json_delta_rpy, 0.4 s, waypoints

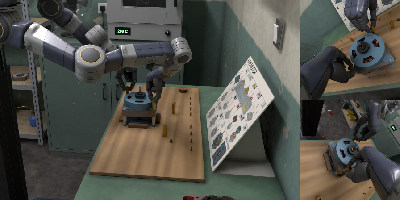R 546 -52 126, 0 0 -100, -68 74 0, 1, tips 15 35 124, 16 57 124, 6 43 72, -10 40 64, -21 39 58. L 431 51 126, 0 -1 -100, -97 -22 0, 0, tips 15 -36 123, 16 -58 125, 6 -44 72, -10 -40 65, -21 -39 58. Base. Camera 635 -1278 643, -8 92 -39, 100 9 2

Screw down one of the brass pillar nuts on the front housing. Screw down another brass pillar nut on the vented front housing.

{"right": {"position": {"x": -1.0, "y": -1.5, "z": 0.0}, "rotation": {"roll": -0.8, "pitch": -0.3, "yaw": -35.4}, "grip": 0.00, "thumb": {"thumb_x": 2.2, "thumb_y": 16.4, "thumb_z": -5.8}, "index": {"index_x": 1.9, "index_y": -13.3, "index_z": -4.8}, "middle": {"middle_x": 0.0, "middle_y": 0.1, "middle_z": -4.7}, "ring": {"ring_x": 0.1, "ring_y": 0.0, "ring_z": -4.8}, "little": {"little_x": 1.0, "little_y": 1.0, "little_z": -3.0}}, "left": {"position": {"x": -1.0, "y": -0.1, "z": -0.7}, "rotation": {"roll": 0.3, "pitch": 0.5, "yaw": -35.5}, "thumb": {"thumb_x": 1.0, "thumb_y": -10.5, "thumb_z": -3.6}, "index": {"index_x": 1.6, "index_y": 10.7, "index_z": -4.0}, "middle": {"middle_x": 0.0, "middle_y": 0.0, "middle_z": -4.5}, "ring": {"ring_x": 0.0, "ring_y": 0.1, "ring_z": -4.2}, "little": {"little_x": 1.3, "little_y": 0.2, "little_z": -3.2}}, "base": {"forward": 0.0, "left": -0.1, "turn_left": 0.0}}
